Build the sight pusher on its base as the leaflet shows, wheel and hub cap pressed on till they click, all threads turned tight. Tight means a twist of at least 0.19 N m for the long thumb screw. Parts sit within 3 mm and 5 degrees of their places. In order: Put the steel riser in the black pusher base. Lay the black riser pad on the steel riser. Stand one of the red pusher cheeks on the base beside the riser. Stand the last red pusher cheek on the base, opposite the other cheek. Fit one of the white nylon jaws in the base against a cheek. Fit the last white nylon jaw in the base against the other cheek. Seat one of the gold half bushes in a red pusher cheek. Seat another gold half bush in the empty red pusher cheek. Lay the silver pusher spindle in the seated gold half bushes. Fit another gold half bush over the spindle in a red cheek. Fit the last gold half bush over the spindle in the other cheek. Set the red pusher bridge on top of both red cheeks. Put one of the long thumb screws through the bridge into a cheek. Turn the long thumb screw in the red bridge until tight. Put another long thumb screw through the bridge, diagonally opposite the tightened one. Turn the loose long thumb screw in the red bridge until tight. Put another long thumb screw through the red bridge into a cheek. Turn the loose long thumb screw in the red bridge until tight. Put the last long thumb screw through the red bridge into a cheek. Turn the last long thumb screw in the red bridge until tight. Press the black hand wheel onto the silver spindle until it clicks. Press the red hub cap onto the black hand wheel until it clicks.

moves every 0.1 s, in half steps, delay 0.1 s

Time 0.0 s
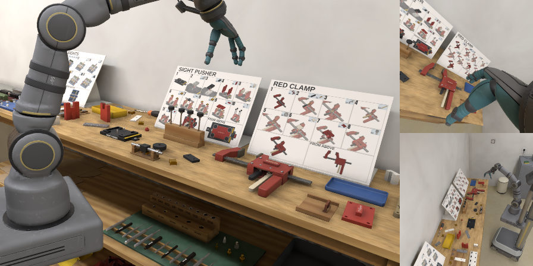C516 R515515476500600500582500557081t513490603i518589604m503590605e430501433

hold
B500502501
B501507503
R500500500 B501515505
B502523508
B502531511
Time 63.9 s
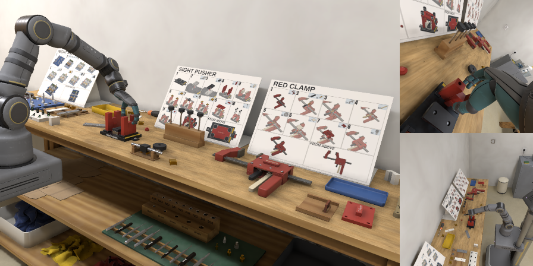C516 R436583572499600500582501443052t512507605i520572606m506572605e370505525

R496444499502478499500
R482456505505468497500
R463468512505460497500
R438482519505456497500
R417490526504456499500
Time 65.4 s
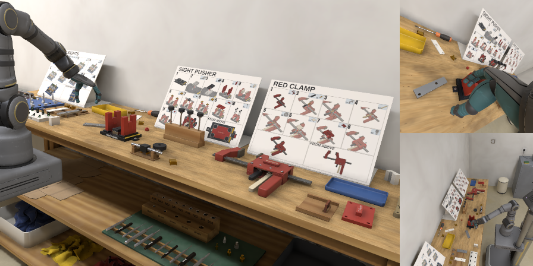C516 R388572588497599511596500527057t512504605i520574606m506574605e358499499

R396500534505456504500
R397498532505456504500
R399500533505456504500
R403504532505456506500
R419518528505456506500
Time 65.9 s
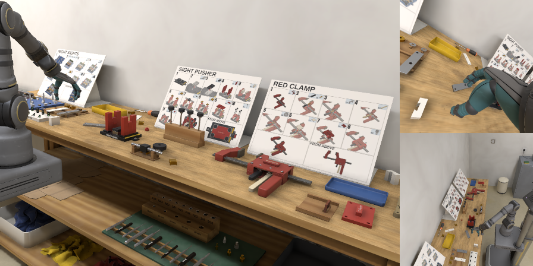C516 R365572595491599513582500557057t512504605i520574606m506574605e357499499

R437534521505456506500
R466552511503460505500
R486562504503466505500
R499558502501476504500
R502542501501486502500
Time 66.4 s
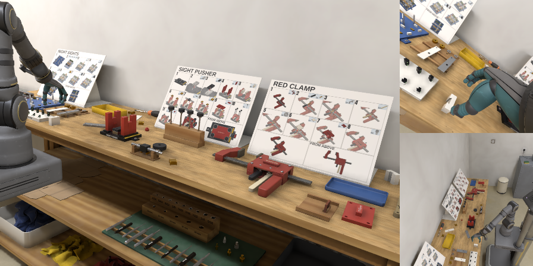C516 R351580600484598511560501580057t512504605i520574606m506574605e357499502

R502522501
hold
hold
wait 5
Rt500499500i500501500m500499500
Rt500496500i498505500m499490498
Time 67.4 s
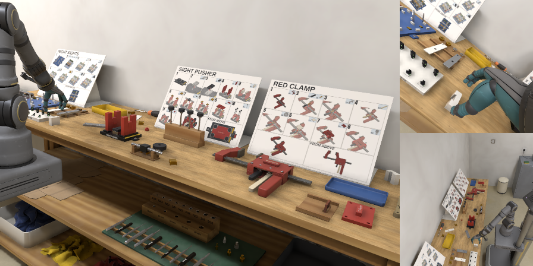C516 R351586600482598511555501584057t512504605i520574606m506574605e357499505

Rt500491500i496510500m498472485
Rt500488499i494512498m499466469
Rt500489499i495509498m501474465
Rm501489476
Rm501497489
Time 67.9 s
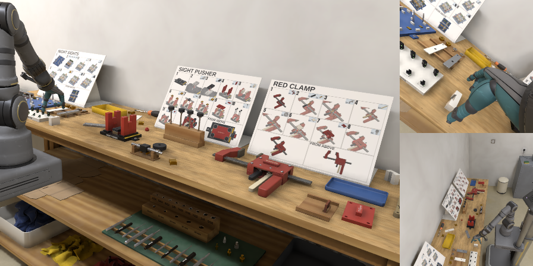C516 R351586600482598511555501584059t512491604i514588604m505538572e357499505

Rm500499495
Rm500500496
R504500501t501510501i500495501
R504502501i500489502
R504506501t500509501i500489501
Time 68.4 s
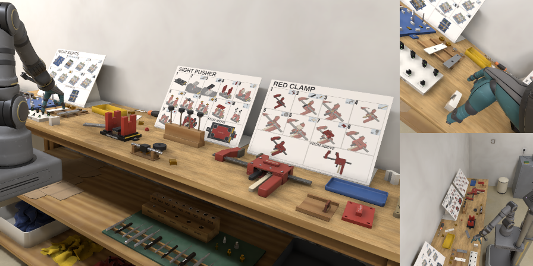C516 R352586600482598511555501584054t513495604i513586605m505536563e357499505

R502510499502498501500t500507500i500494500
R502514499i500496500
R502518499t500505500
R504522499t500509500i500492500m500500498
R504524499t500501500i500499500m500500499
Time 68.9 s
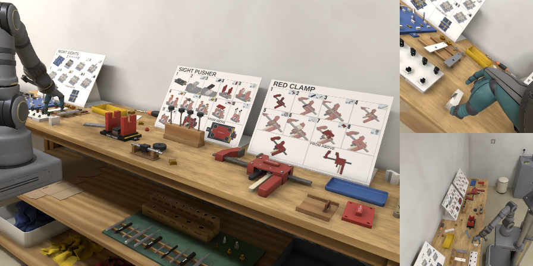C516 R352589600482598511554500584039t513504604i513575606m505537563e357499506

R504526499t500498500m500500501
R502528499m500500501
R502526501
R502520501
R502512501
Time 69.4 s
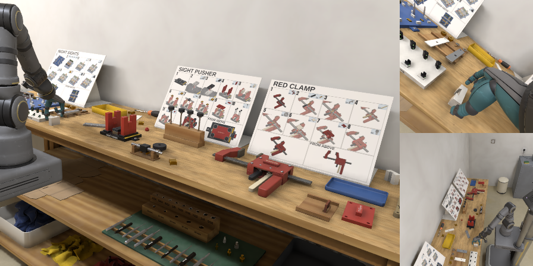C516 R352595600482598511554500584039t513504604i513575605m505537563e357500510

hold
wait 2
Rt500504500i500498500
Rt500506500i500496500
Ri500496500
Rt500505500i500496500
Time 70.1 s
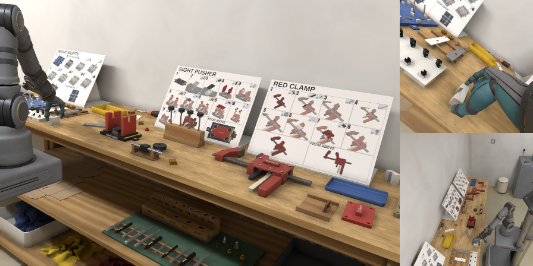C516 R352596600482598511554500584033t513508604i513572605m505537563e357500511

Rt500504500i500496500
Rt500504500i500495500
Rt500503500i500495500
Rt500504500i500495500
Ri500495500
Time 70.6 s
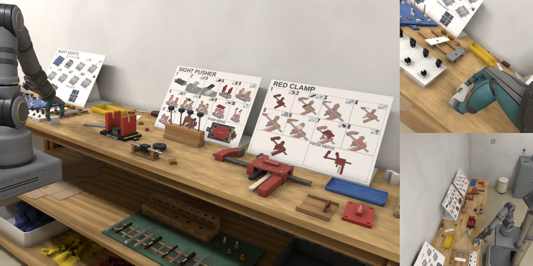C516 R352596600482598511554500584025t513513604i513565606m505537563e357500511

Rt500504500i500498500
Rt500503500i500496499
Rt500508499i500492498m500500498
R502498499t501512498i501487498m500500497
R502488499i501489498
R502472501t501513498i502488498m500500497
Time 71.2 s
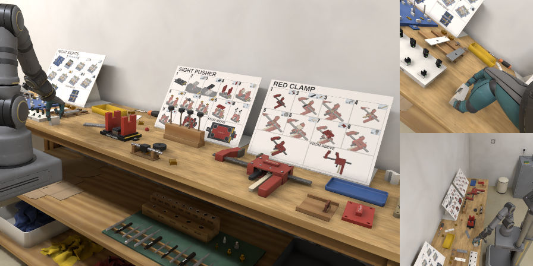C516 R352595599482598511554500584022t513515604i513563605m505537560e357500511

R502442501
R504416501m500500497
R512400501
R528400504500500500500
R558424509m500500498
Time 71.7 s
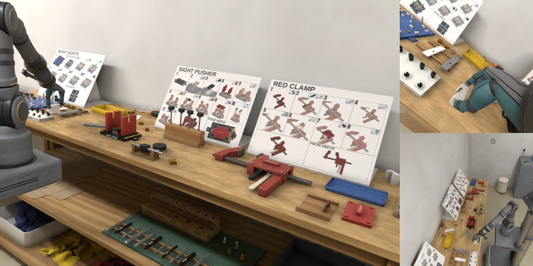C516 R353580600482598512554500584022t513515604i514563605m505537557e357499502

R591452516
R617478520
R631492522m500500498
R636498519
R637498515
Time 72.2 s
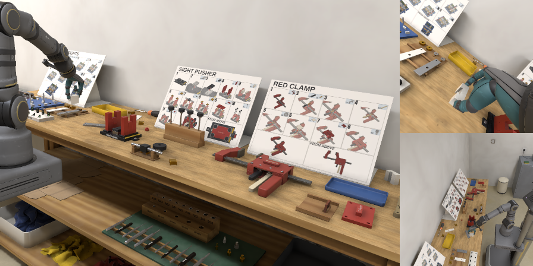C516 R375572603482598511554500584022t513515604i514563605m505537554e359499501

R632496497i500488498m500501499
R627494473
R618490445
R611488427
R608488415
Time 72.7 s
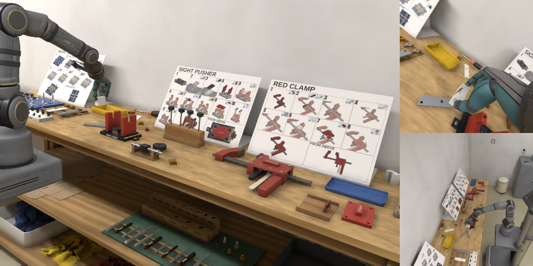C516 R405570597482598512554500584022t513515604i512563605m505538553e363499505

R605488414
R594498423
R579508436
R552528459
R527542479
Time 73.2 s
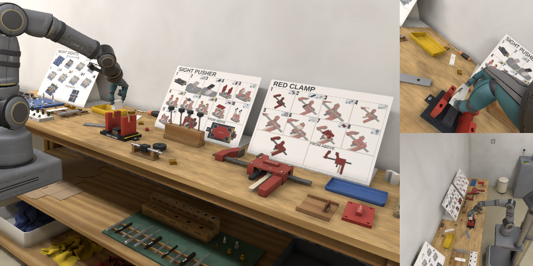C516 R424571580482598512554500584022t513515604i512563605m505538553e365499504

R503550497
R493546504
R489540509
R487534509
R489526507
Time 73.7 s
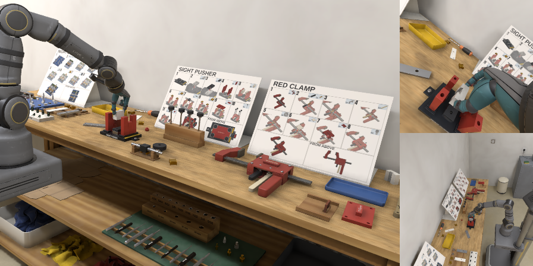C516 R424580581482598512554500584022t513515604i512563605m505538553e366500507

R492518506
hold
hold
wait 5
R500500500t500512498i502487498
R498502501501500502500
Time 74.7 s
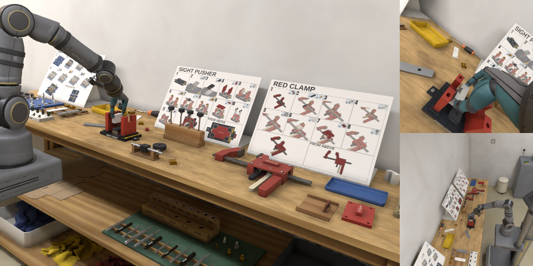C516 R422583581482598511554500584022t513515604i512563605m505538553e366500509

R495504503
R497506503499498502500
R498506501
R499506502
R499508502
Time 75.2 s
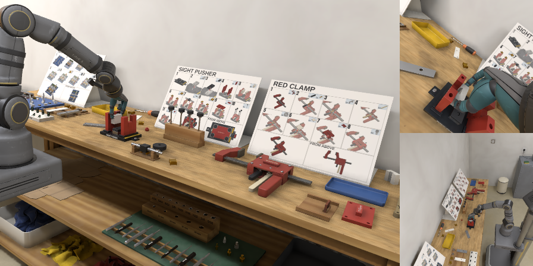C516 R422584582481598511553501585022t512515604i513563606m505538553e366500510

R499510502
R500512500
R501514498
R502514499
R502516501
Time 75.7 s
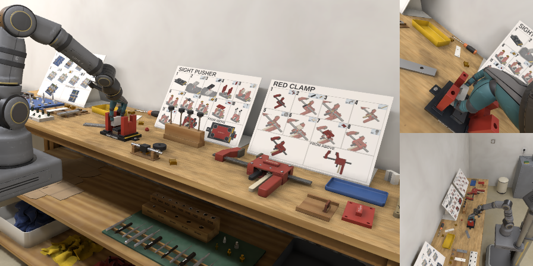C516 R422587582481598511553501584022t512515604i513563606m505538553e367501511

R502516501
R500520500
R501520498
R502520501
R502518501
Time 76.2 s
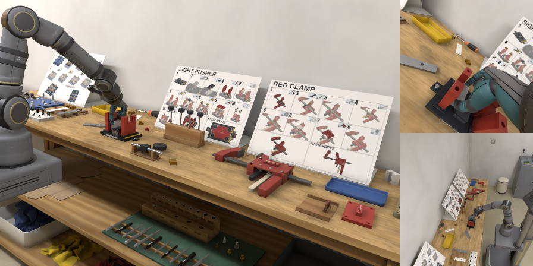C516 R422590582481598511553501585022t512515604i513563606m505538553e368501513

R502514501
hold
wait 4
R500498500
R500496500
R500490500
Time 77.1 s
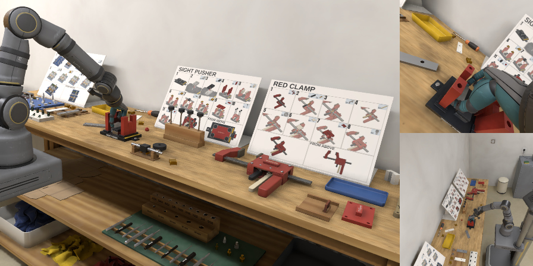C516 R422593582481598511553501585022t512515604i513563606m505538553e368502515

R502484501
R502478501
R502478501
R500476500
R500476500
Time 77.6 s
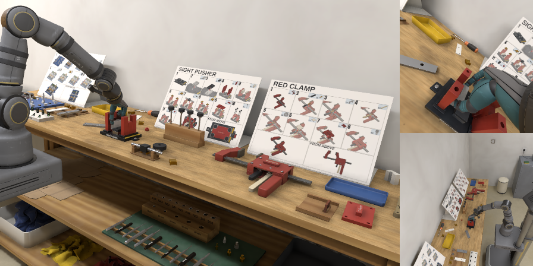C516 R422589582481598511553501585022t512515604i513563606m505538553e368501513

R502476501
R502478501497502497500
R502482499492504491500
R502486499488504484500
R504490499488504484500
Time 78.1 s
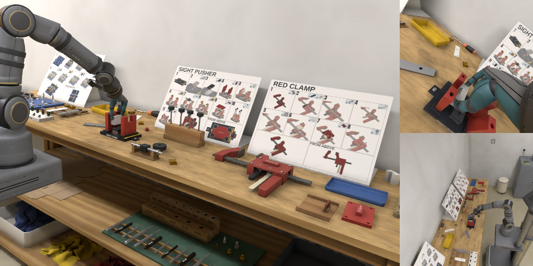C516 R422584582483598510554501584022t512515604i513563606m505538553e366500509

R504492499489504486500
R504496501492502491500t502513498
hold
R502500501499500498500
hold
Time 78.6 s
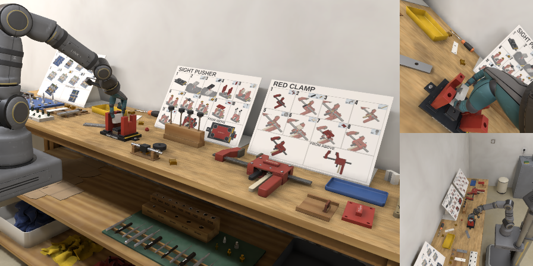C516 R423583581492600503556502583022t513515605i513563606m505538553e365500508

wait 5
R500500500
hold
hold
hold
R502498499503500503500
R502498499505500506500
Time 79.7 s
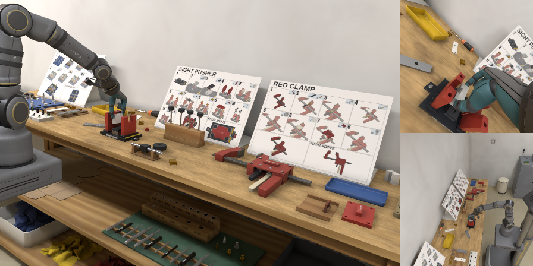C516 R422583581493600503556502583022t513515605i513563606m505538553e365500507

R502498499509498511500
R501500498512498516500
R502500499512498516500
R502498499511498512500
R502498501507498506500
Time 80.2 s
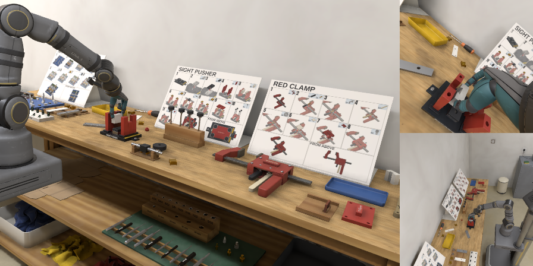C516 R422583581484598510555501583022t513515605i513563606m505538553e366500508

hold
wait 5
R499502502
R499502502499500502500
R497504503
R497506503
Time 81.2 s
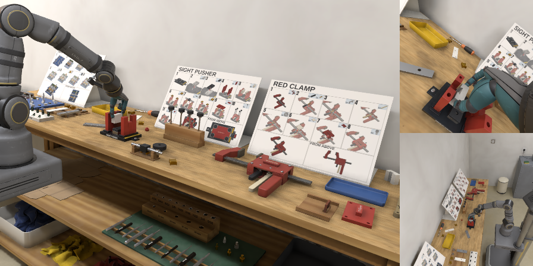C516 R422583581482598512555500584022t513515605i513563606m505538553e366500509

R497506503
R499508502
R499508502
R500510500
R500512500
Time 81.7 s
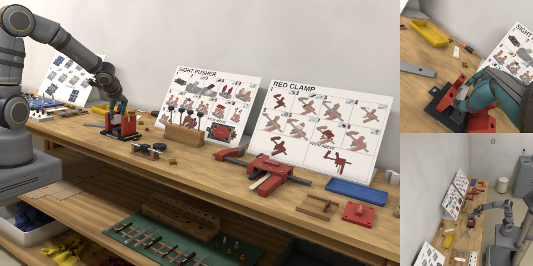C516 R422584582481598512555500584022t513515605i513563606m505538553e366500510

R502514501
R502514501
R502514499
R502516499
R502518499
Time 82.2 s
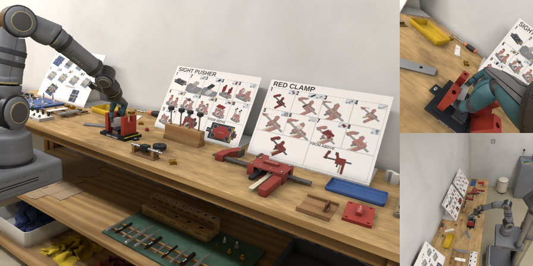C516 R422587582481598512555501584022t513515605i513563606m505538553e367501511

R502522501
R500522500
R500518500
R500512500
Rt500513497i501488497
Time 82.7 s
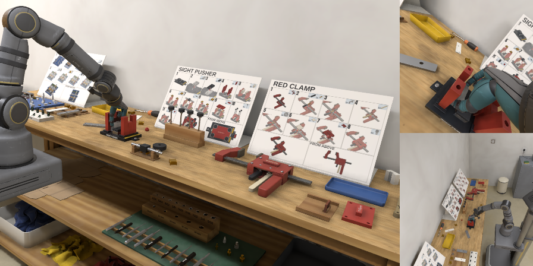C516 R422592582481598512555501584022t513515605i513563606m505538553e368501514

R502502501
hold
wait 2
R500498500
R500496500
R502490501
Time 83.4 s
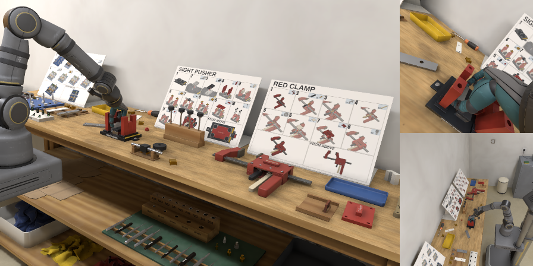C516 R422592582481598512555500584022t512515604i513563605m505538553e368501514

R502484501
R502480501
R500478500
R500478500
R502476501
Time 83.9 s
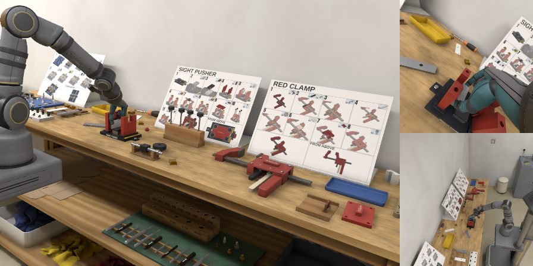C516 R422589582481598512555500584022t512515604i513563605m505538553e367501512

R502478499
R502478499499500498500
R502480499494500492500
R504482499489500488500
R506488502487500486500
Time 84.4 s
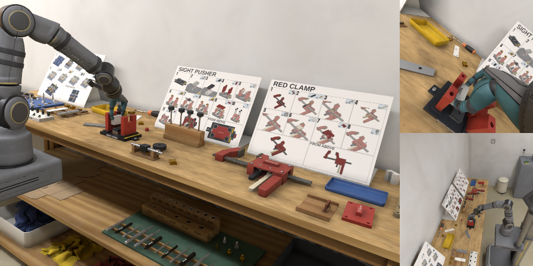C516 R422584582484598510555501584022t512515604i513563605m505538553e366500509

R506492500489500488500
R504496501494500492500
hold
hold
hold
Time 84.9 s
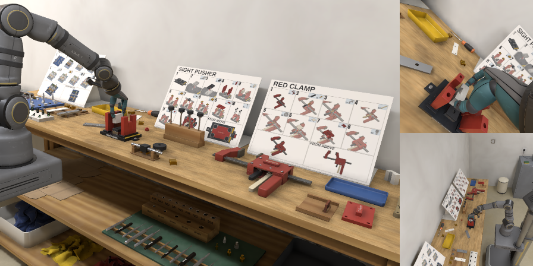C516 R423583581490599504555502584022t512515604i513563605m505538553e365500508

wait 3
R498500499505500506500
R498502499509500511500
R496502501511500514500
R498504501511500514500
R498504501507500511500
R500504500
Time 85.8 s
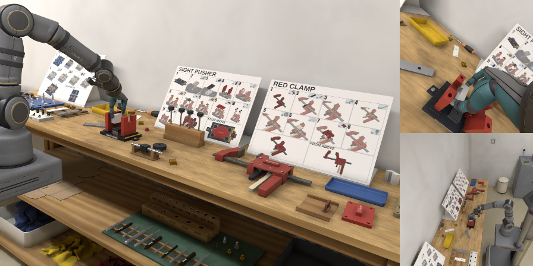C516 R422583582484598510555501584022t512515604i513563605m505538553e366500509

R499504502
R499506502
R499508502
R500510500
R500512500
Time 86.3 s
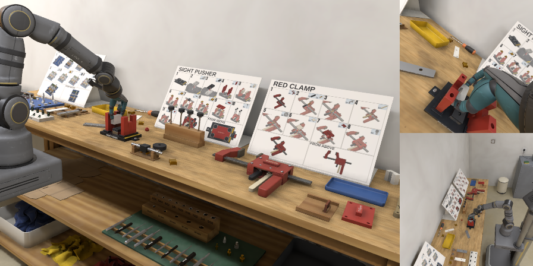C516 R421585582481598511555501584022t512515604i513563605m505538553e366500510

R501514498
R502514501
R502514499
R502516501
R502518499
